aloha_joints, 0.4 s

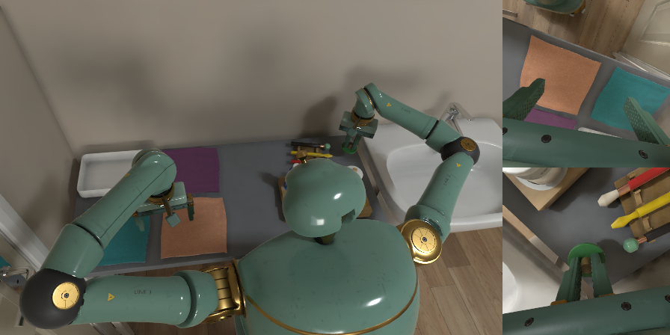R joints 125 56 -100 96 -118 113 -144, 574 -326 71, 0 0 -100, 56 83 0, 15. L joints 31 128 13 134 164 -98 70, 360 313 181, 0 0 -100, 0 100 0, 110. Torso joints 140. Base. Camera -128 279 996, 58 -21 -79, -27 -96 6
[0.540, 2.230, 0.222, 2.335, 2.856, -1.702, 1.230, 1.00, 2.183, 0.975, -1.743, 1.668, -2.064, 1.968, -2.509, 0.14, 0.140, 0.000, 0.000, 0.000]

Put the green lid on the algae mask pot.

[0.540, 2.230, 0.222, 2.334, 2.856, -1.702, 1.230, 1.00, 2.317, 0.939, -1.720, 1.734, -2.039, 2.120, -2.482, 0.11, 0.140, 0.000, 0.000, 0.000]
